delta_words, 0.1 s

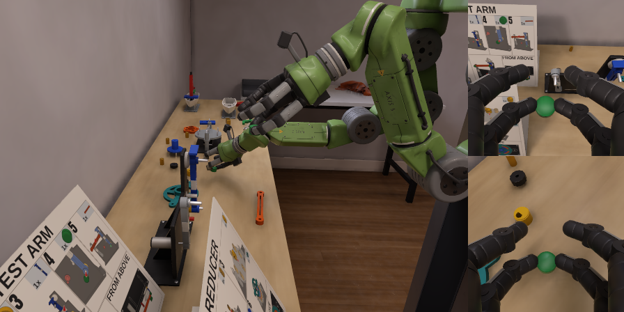R -59 511 1136, -59 64 50, 74 17 65, 33, tips 18 -24 147, 18 24 146, -18 16 145, -18 -16 145. L 36 181 601, -79 62 0, 1 0 100, 33, tips 18 25 147, 18 -24 147, -18 -16 145, -18 16 145. Base. Camera 1375, 1 39 92, 100 -3 0

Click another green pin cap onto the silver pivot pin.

R right 10 up 3 near 54 tipnear 11 cw 12 tipleft 10 open 1t500500500i500500500m500483492r500517492 L near 1 open 1t500500500i500500500m500517493r500483493 B500500500
